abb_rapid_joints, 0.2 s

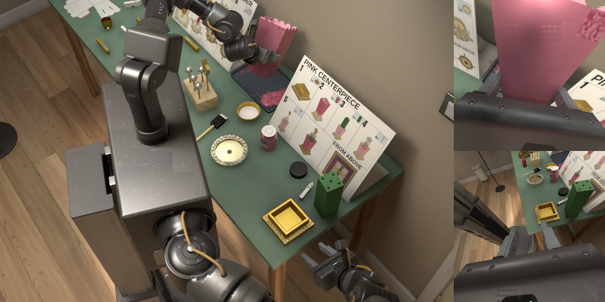R joints 86 53 -123 115 -22 27 -137, 374 -170 271, -26 78 -56, 95 31 0, 45. L joints 87 80 -123 115 -30 -57 -37, 466 588 248, 56 46 -68, 63 -77 0, 86. Torso joints 924. Base. Camera 91 -679 1565, 9 56 -82, 97 -24 -6
T_ROB_R: MoveAbsJ [86.2,53.5,-122.6,114.7,-21.9,27.3,-137.3], vmax, fine, tool0;
T_ROB_R: g_MoveTo 44.7;
T_ROB_L: MoveAbsJ [86.7,79.7,-122.5,115.1,-30.3,-57.4,-36.6], vmax, fine, tool0;
T_ROB_L: g_MoveTo 86.5;
Set_torso [924.3];
Set_base [0.0,0.0,0.0];

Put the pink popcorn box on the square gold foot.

T_ROB_R: MoveAbsJ [86.2,53.4,-122.6,114.4,-21.9,27.4,-137.3], vmax, fine, tool0;
T_ROB_L: MoveAbsJ [85.2,85.0,-123.6,121.9,-10.3,-54.3,-63.3], vmax, fine, tool0;
T_ROB_L: g_MoveTo 80.8;
Set_base [-0.1,0.1,0.0];
